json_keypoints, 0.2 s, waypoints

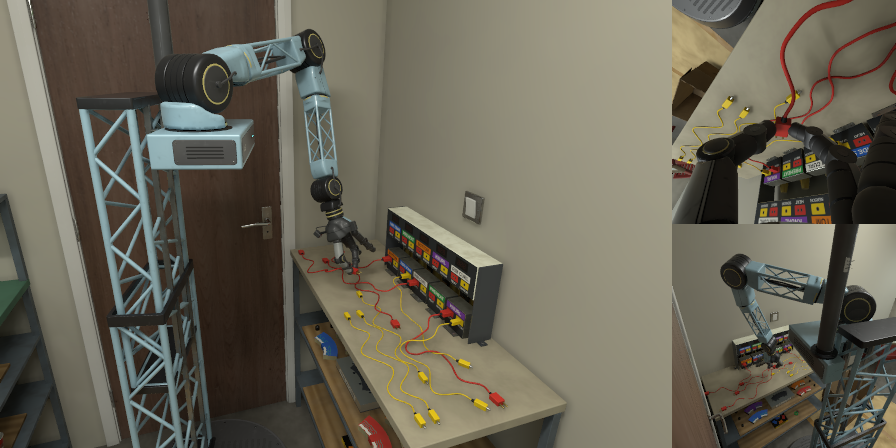R 487 199 121, 31 -21 -93, 56 83 -1, 15, tips 0 -23 175, 30 124 158, 0 16 177, -30 124 157. Base. Camera 285 -1076 737, 11 94 -34, 99 -11 2
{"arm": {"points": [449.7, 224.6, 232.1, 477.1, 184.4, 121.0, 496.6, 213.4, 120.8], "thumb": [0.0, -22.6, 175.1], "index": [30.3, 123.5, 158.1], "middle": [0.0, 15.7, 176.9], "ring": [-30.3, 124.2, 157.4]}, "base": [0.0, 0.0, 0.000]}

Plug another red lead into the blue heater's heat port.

{"arm": {"points": [474.9, 237.1, 236.9, 512.3, 209.6, 125.8, 520.2, 228.3, 125.7], "thumb": [0.0, 1.9, 163.7], "index": [30.3, 125.9, 155.7], "middle": [0.0, -19.3, 157.7], "ring": [-30.3, 127.5, 154.0]}, "base": [0.1, 0.0, 0.000]}
